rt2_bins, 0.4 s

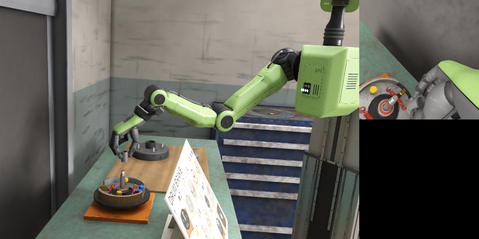R 701 -260 999, -3 1 -100, 96 -28 -3, 15, tips 15 33 123, 24 63 125, 5 63 125, -10 44 56. Base. Camera 1133 757 1380, -52 -83 -22, -85 52 6

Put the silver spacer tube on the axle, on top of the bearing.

0 141 149 120 125 124 147 255 128 128 128 128 128 128 128 128 128 128 128 128 128 128 128
